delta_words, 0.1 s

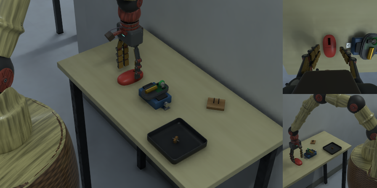R -38 1014 1374, 0 100 0, 59 0 -81, 76. Camera 1063, 0 64 77, 100 0 0

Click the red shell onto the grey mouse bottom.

R down 19 away 1 tipright 1 close 24
